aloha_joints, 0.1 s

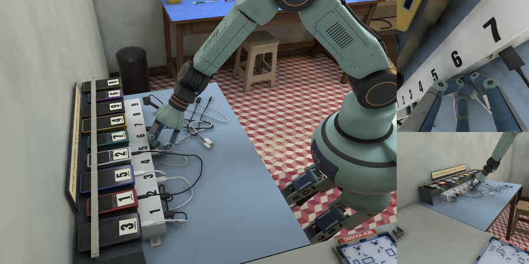R joints 19 32 104 85 26 61, 589 -104 24, 58 22 -78, -71 -34 -62, 9, tips 0 12 125, 8 6 146, -13 7 146. Torso joints 203. Base. Camera 615 573 672, -18 -73 -66, -97 25 0
[0.325, 0.553, 1.808, 1.491, 0.454, 1.065, 0.06, 0.000, 0.012, 0.125, 0.008, 0.006, 0.146, -0.013, 0.007, 0.146, 0.203, 0.000, 0.000, 0.000]

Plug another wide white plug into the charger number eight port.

[0.327, 0.556, 1.808, 1.493, 0.456, 1.061, 0.07, 0.000, 0.012, 0.123, 0.010, 0.003, 0.147, -0.013, 0.008, 0.146, 0.203, 0.000, 0.000, 0.000]
